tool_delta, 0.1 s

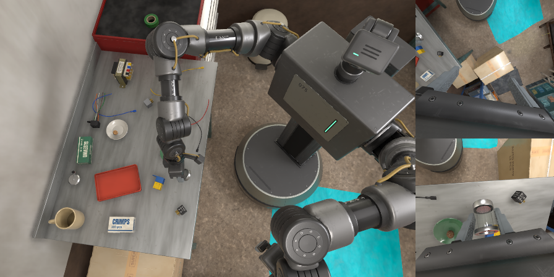R -117 1055 245, 6 97 -22, 3 -22 -97, 43. L 149 745 -55, 0 100 0, 64 0 -77, 110. Base. Camera 1135, -2 94 34, 100 2 0

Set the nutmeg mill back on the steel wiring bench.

R503515507504482493490 L500500500
